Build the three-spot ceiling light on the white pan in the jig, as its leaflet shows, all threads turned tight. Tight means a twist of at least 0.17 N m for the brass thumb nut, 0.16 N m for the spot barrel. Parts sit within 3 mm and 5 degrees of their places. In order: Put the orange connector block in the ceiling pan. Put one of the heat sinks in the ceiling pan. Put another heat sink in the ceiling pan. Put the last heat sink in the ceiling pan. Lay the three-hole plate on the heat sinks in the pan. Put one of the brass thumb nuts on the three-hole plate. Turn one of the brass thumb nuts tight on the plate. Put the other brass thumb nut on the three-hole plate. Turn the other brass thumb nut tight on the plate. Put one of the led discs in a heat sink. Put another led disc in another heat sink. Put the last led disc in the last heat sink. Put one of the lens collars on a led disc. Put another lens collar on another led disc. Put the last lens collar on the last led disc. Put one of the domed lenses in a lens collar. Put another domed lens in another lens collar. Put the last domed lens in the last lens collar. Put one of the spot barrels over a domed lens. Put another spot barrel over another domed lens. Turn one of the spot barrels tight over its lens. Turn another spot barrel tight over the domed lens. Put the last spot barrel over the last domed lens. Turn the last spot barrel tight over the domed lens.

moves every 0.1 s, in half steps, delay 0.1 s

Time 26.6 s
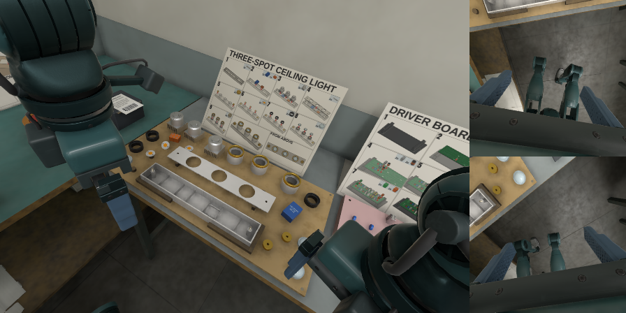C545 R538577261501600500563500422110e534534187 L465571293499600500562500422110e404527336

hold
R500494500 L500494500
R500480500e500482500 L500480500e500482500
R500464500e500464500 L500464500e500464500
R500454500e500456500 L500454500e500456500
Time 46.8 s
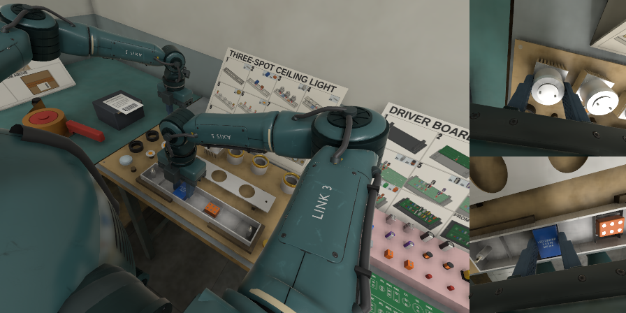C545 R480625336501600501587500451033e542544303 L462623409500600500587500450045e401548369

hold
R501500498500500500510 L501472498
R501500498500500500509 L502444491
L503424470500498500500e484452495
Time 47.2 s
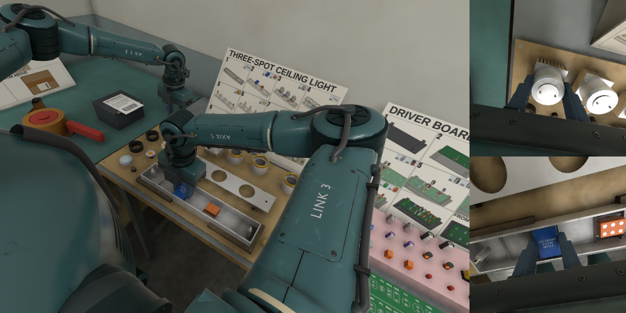C545 R480625336501600501587500451036e542544303 L462621409500600500587500450045e400547369

R500496500 L506420445e476448492
R503472500500502500500 L510430423500498500500
R513448500500508500532 L513446405
R547444497500522500500 L513462395497496500500
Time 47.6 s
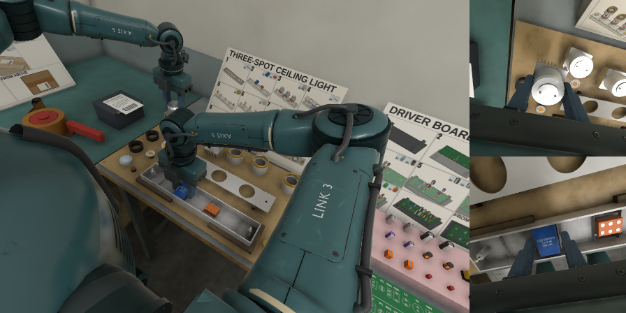C545 R481623336501600501587500450042e543543302 L463605398500600500587500451045e395537368

R584452495500538500500 L514474394
R602460493500546500500 L515486392499498502500
R605464493500552500500 L515496389500496500500e505482496
R605468493500556500500 L515506389e514484498
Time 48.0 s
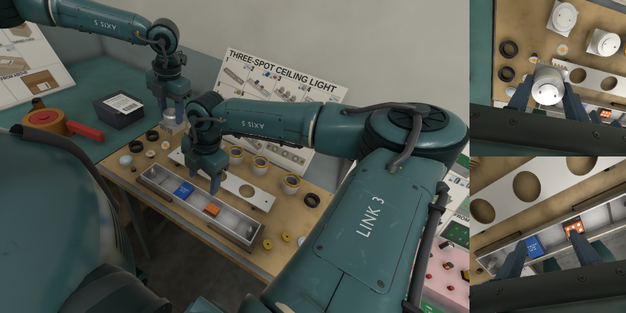C545 R496612335500600501572501430072e555536292 L466599374500600500588500453045e392532366

R606472494500556500500 L514516391e523488499
R608474492498558499500 L515532396497498500500e535498503
R609474494498560499500 L513544405499496502500e542506507
R609476494500560500500 L508554432e540514507
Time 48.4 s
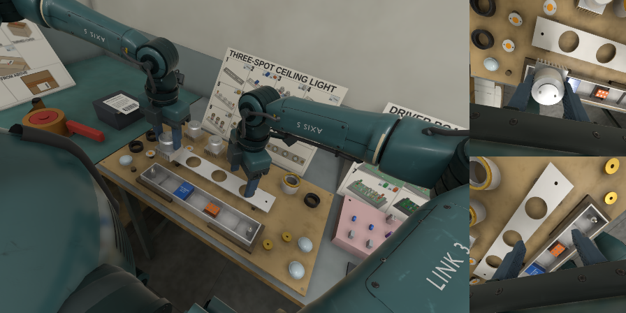C545 R520605334500600501535501406074e567533277 L469602351500600500589500455045e397529366

R609478494500558500500 L507554460e530520507
R608480495498556499500 L502532484498500499500e512514504
R609482494498556499500 L499510494
R608484492501552498500
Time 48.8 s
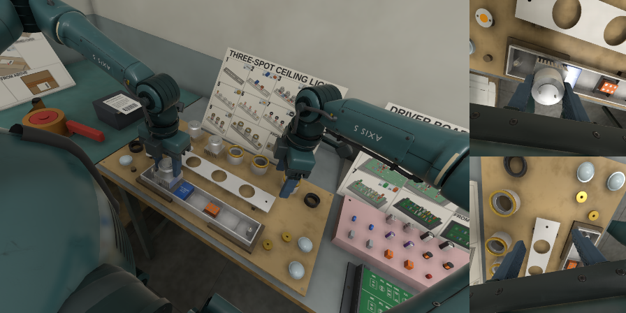C545 R544600332500600501490501400074e573532264 L470612340499600499590500456045e404533367

R606488494501546498500
R590500497500536500500e507504480
R565510496498526499500e503500490
R534508498500514497500
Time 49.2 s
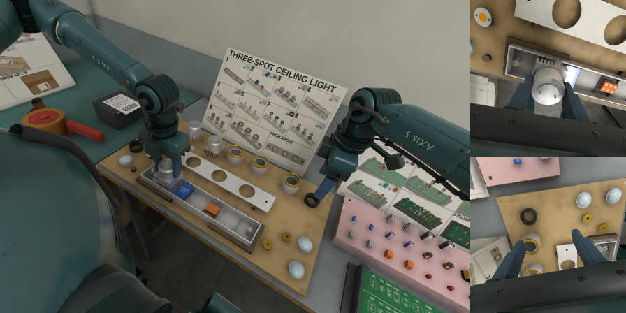C545 R567598331500600501456501410074e576533256 L470613340500600499590500456045e403533367

hold
R500500500
hold
hold
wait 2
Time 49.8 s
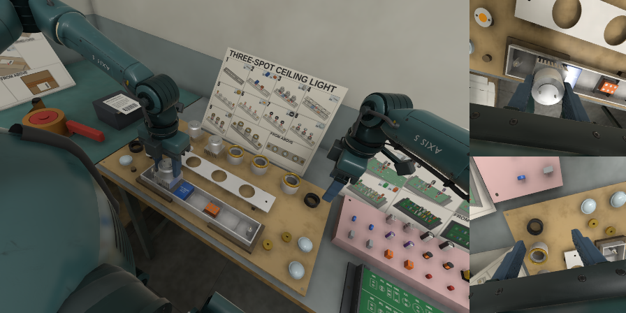C545 R571599330501600501451501413074e576533256 L470613340500600499590500456045e403533367

L500500500
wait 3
L500502500
L500506500
L500508500
L500508500
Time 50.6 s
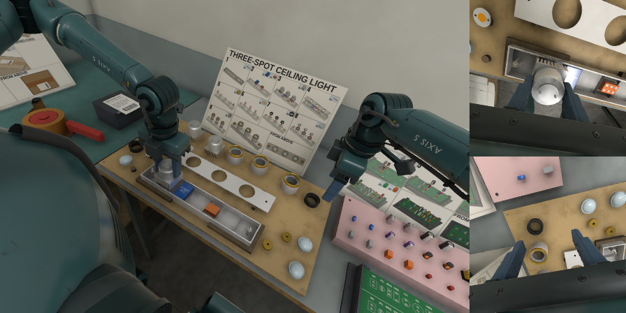C545 R571599330501600501451501413074e576533256 L470613340500600499590500456045e404533367

L500508500
L500508500
L500510500
L500510500
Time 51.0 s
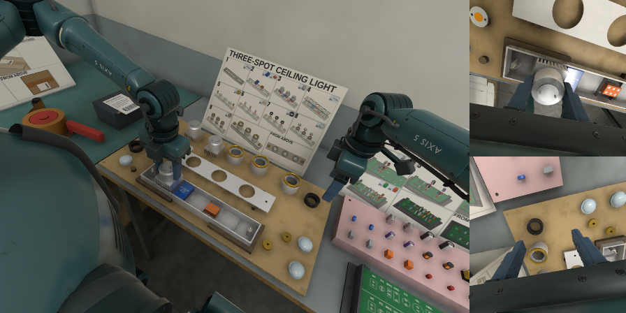C545 R571599330501600501451501413074e576533256 L470616340500600499590500456045e404535368

L500508500
L500508500
L500508500
L500508500
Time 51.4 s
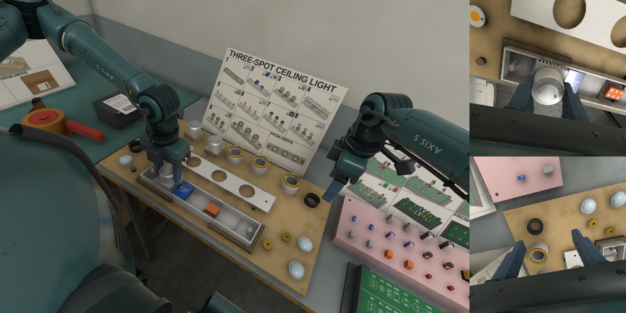C545 R571599330501600501451501413074e576533256 L470618340500600499590500456045e405536368

L501508498
L500508500
L500510500
L500510500
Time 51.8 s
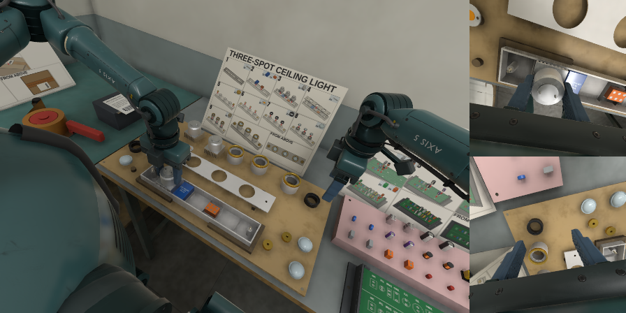C545 R571599330501600501451501413074e576533256 L470620340500600499590500456045e405537368

L500506500
hold
hold
L500500500500500500510
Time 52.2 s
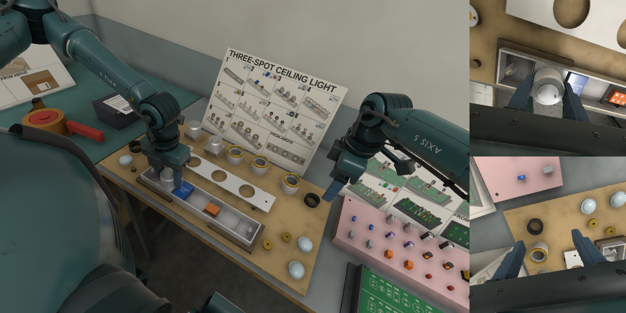C545 R571599330501600501451501413074e576533256 L470622340500600499590500456045e406538368

L500500500500500500509
hold
hold
L498486499
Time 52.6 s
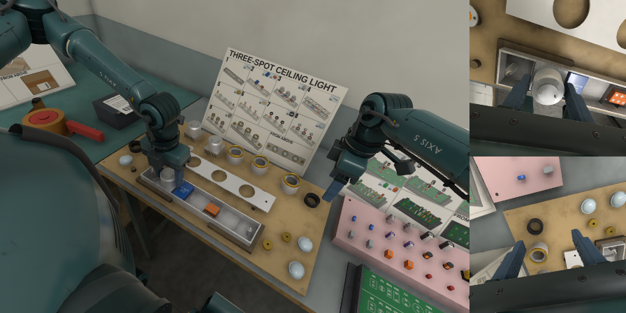C545 R571599330501600501451501413074e576533256 L470622340500600499590500456054e406538368

L500462500
L503446517
L507444548
L510454574500502500506e479480495
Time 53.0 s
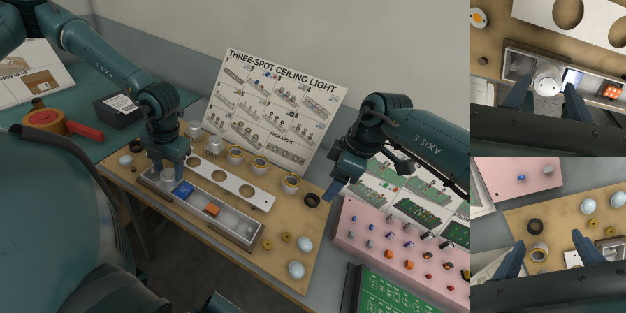C545 R571599330501600501451501413074e576533256 L470615342500600499590500456054e403535368

L513470590
L515482598500504500500
L514488602
L514492602500504500500
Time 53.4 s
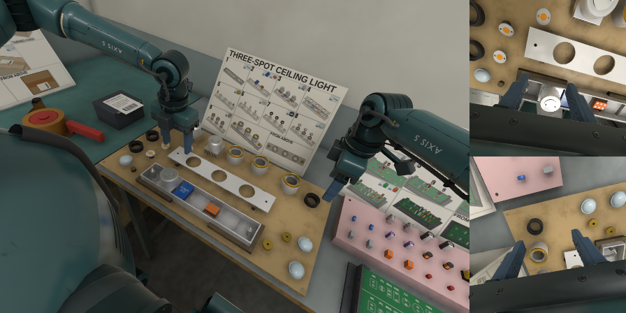C545 R571599330501600501451501413074e576533256 L473607360500600499589500454060e400533367

L515496601
L515500601503504500500e528512503
L515506601503504500500e536512502
L513514587
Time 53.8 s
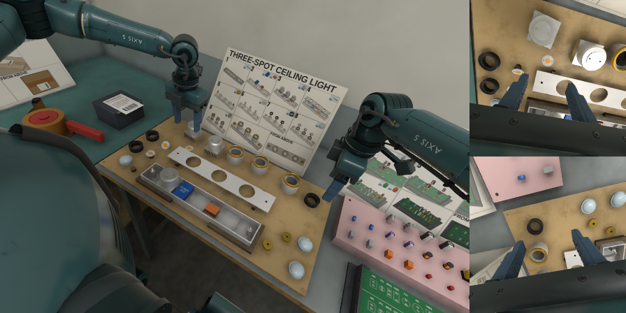C545 R571599330501600501451501413074e576533256 L477606383500600499587499452060e404536368

L510522564502502501500
L507520540
L504510518
hold
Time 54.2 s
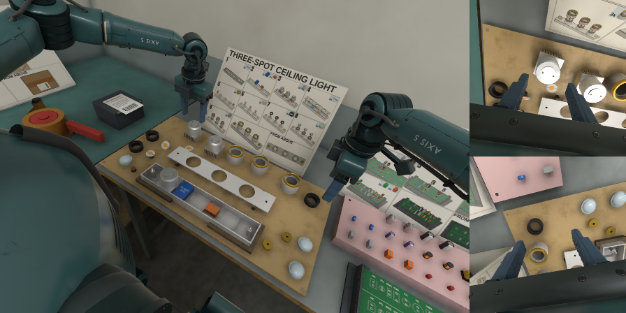C545 R571599330501600501451501413074e576533256 L479610398499600499587500450060e411541368

L500500500501500498500
hold
hold
L501518498
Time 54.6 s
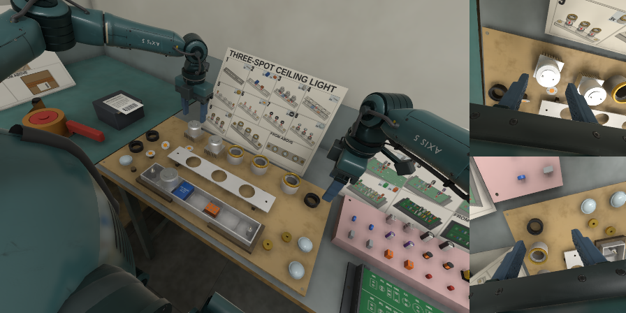C545 R571599330501600501451501413074e576533256 L479610399500600500587500450060e411541368

L500536500
L500544500
L500542500
L500536500
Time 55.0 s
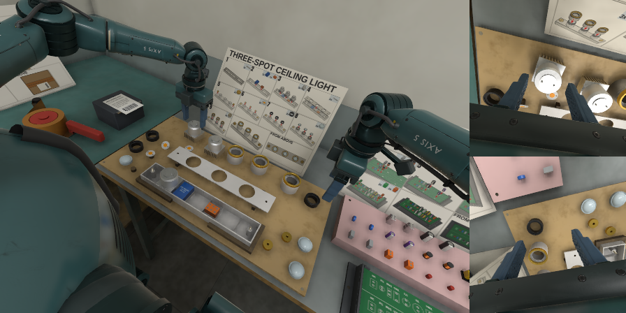C545 R571599330501600501451501413074e576533256 L479616398500600500587500450060e412544369

L500528500
L500514500
L500504500
hold
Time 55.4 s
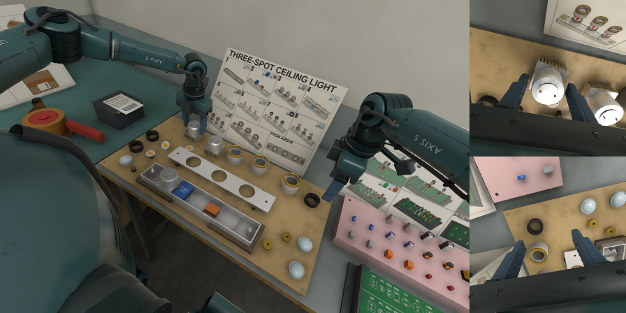C545 R571599330501600501451501413074e576533256 L479623398500600499587500450060e413547369

L500500500500500500460
L500500500500500500460
L500500500500500500460
L500500500500500500460
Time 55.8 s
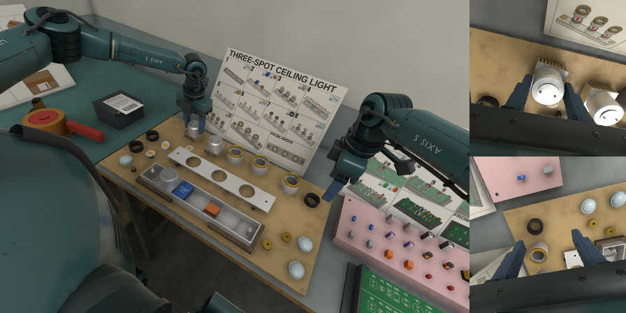C545 R571599330501600501451501413074e576533256 L479623398500600500587500450046e413547369

L500500500500500500490
L500500500500500500490
L500500500500500500490
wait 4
L500476497
L502450491
L507432468500498500500
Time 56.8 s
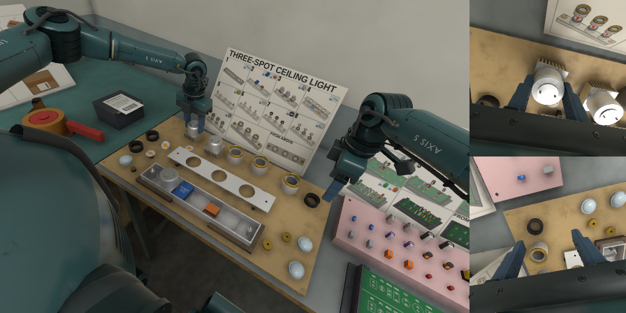C545 R571599331501600501451501413074e576533256 L479619398500600500587500450045e412545369

L511430438500496500500
L515440416500494500500e488450493
L517456403
L519470397499496502500
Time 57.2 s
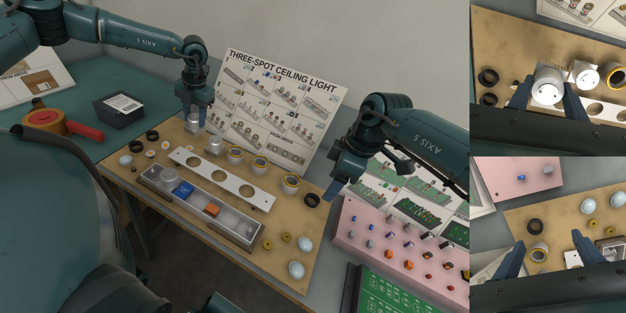C545 R571599330501600501451501413074e576533256 L481607386500600500588500452045e409537368

L520480395498494499500
L520488393498494499500
L520496393499494502500
L520502393500494500500
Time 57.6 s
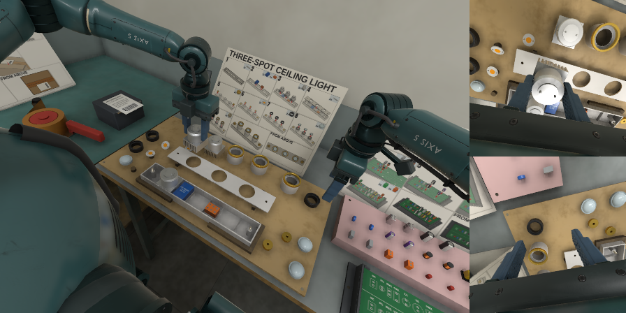C545 R571599330501600501451501413074e576533256 L485602363500600500590500456045e411532367

L518510394498496499500e541484488
L518520399498496499500
L517530403500496500500
L514538428
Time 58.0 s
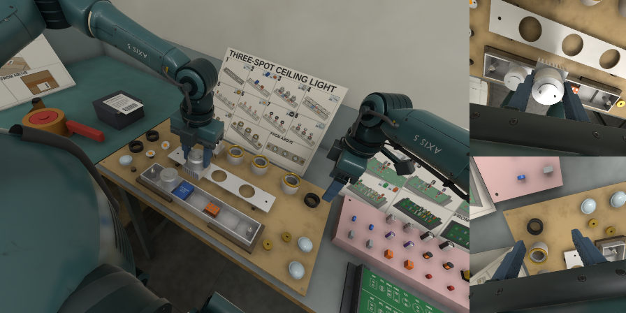C545 R571599330501600501451501413074e576533256 L488605340500600500591500460045e420529364

L508542456499498502500
L503526480
L500508493
hold
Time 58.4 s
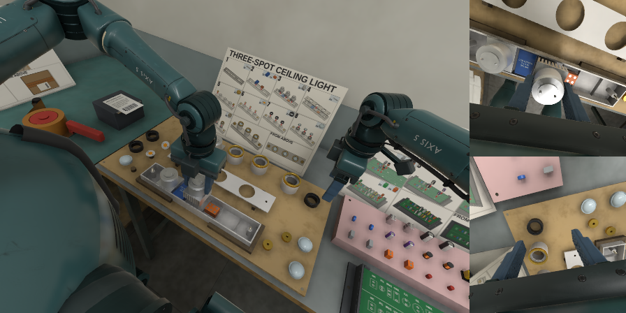C545 R571599330501600501451501413074e576533256 L490612329499600500592501461045e428531363

hold
hold
L500504500
L500508500
L502508501
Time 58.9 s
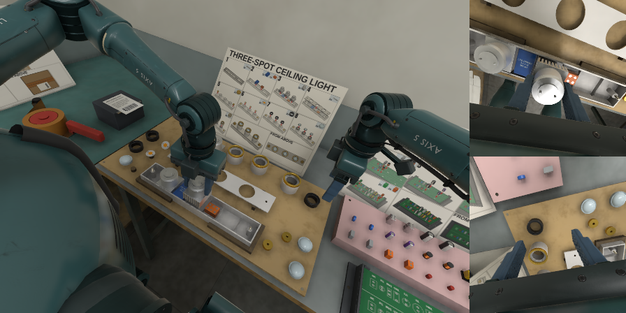C545 R571599330501600501451501413074e576533256 L490613328499600500592501461045e428532363

L502508501
L500508500
L500508500
L500508500
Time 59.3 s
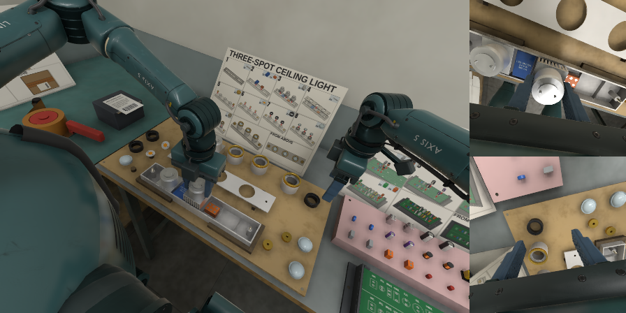C545 R571599330501600501451501413074e576533256 L490615328499600500592500461045e429533363

L500510500
L500510500
L500508500
L500508500
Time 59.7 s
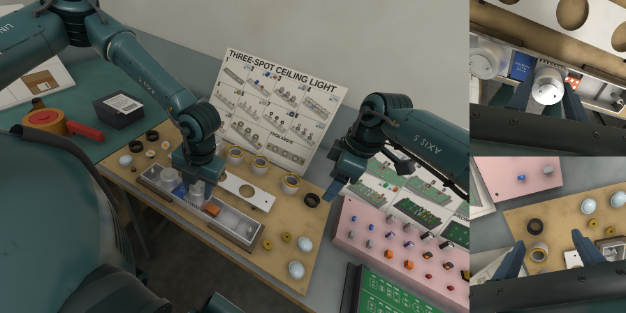C545 R571599330501600501451501413074e576533256 L490618328499600499592500461045e429534363

L500508500
L500508500
L500508500
L500508500
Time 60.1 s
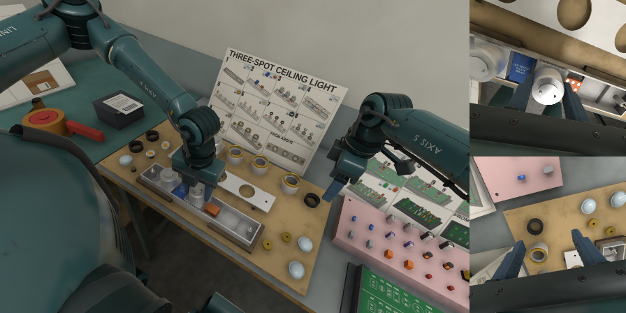C545 R571599330501600501451501413074e576533256 L490620328499600499592501461045e430536363

L500508500
hold
hold
hold
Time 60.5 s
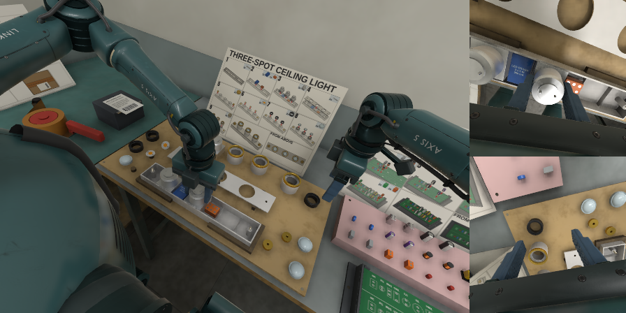C545 R571599330501600501451501413074e576533256 L490621328499600499592500461045e430537363

L500500500501500498510
L500500500501500498509
hold
hold
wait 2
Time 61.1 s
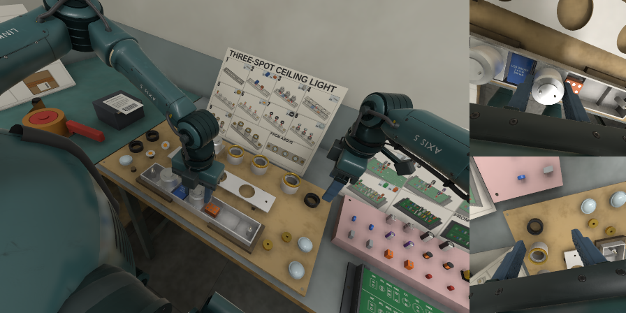C545 R571599330501600501451501413074e576533256 L490621328500600500592500461045e430537363

hold
hold
L500486500
L500458500
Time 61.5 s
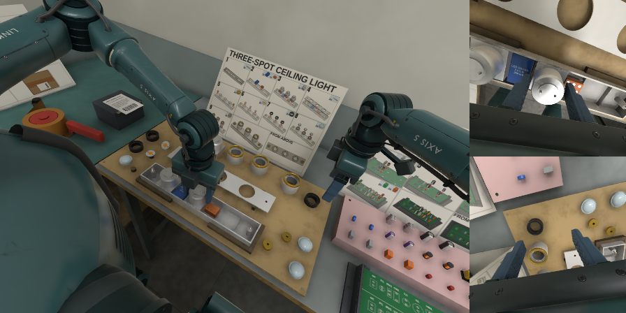C545 R571599330501600501451501413074e576533256 L490621328500600500592500461054e430537363

L503440520
L507442558500504500500
L512456588497506500506e468486506
L514472602497506500500
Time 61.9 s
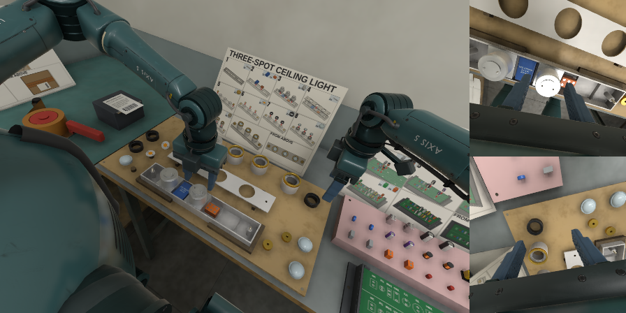C545 R571599330501600501451501413074e576533256 L491611334500600500592500460054e425532364

L515482608500506500500
L515490611502508501500
L516498609502508501500
L515504608501506498500
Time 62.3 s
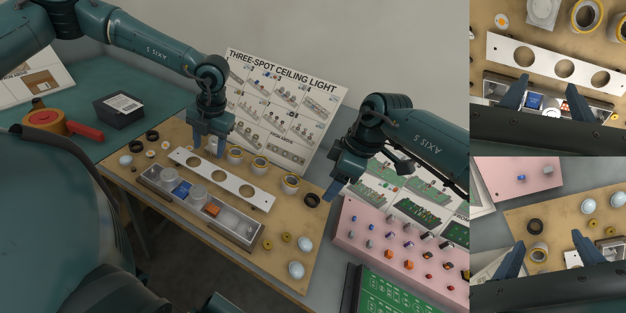C545 R571599330501600501451501413074e576533256 L495606358500600499589500455060e422533365

L513512597501506498500
L510522574
L507522545503504500500
L503514520
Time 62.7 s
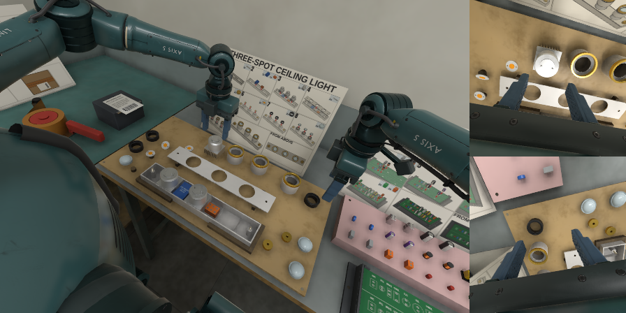C545 R571599330501600501451501413074e576533256 L498608379500600499588499452060e425539366

L502504504
hold
hold
L501518498
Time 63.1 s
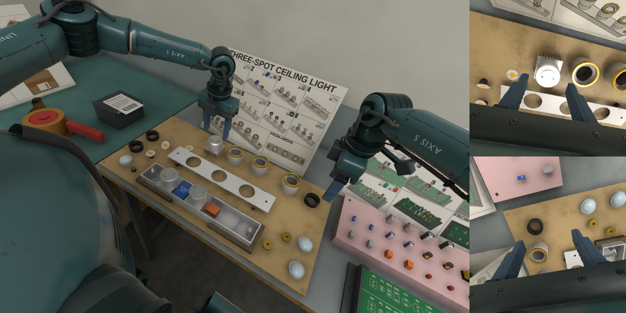C545 R571599330501600501451501413074e576533256 L498610381500600500587500450060e426541365

L500536500
L500544500
L500542500e510514500
L500536500
